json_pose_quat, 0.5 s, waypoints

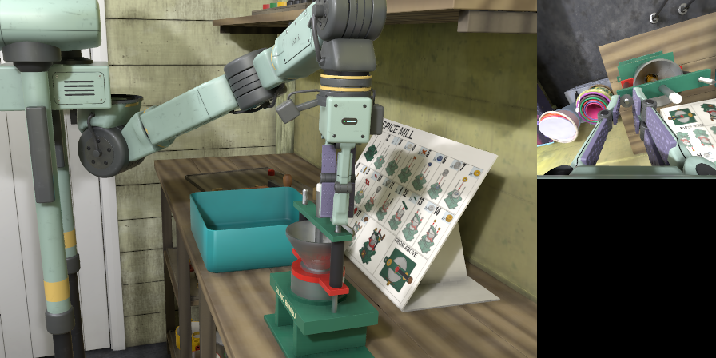R 501 -550 231, -1 0 -100, 26 97 0, 19. Base. Camera 218 -1175 448, 28 93 -25, 96 -28 1
{"arm": {"position": [0.501, -0.550, 0.231], "rotation": [0.003, -0.130, -0.992, 0.001], "gripper": 0.019}, "base": [0.000, 0.000, 0.000]}

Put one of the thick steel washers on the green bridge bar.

{"arm": {"position": [0.501, -0.550, 0.217], "rotation": [0.002, -0.132, -0.991, 0.000], "gripper": 0.033}}
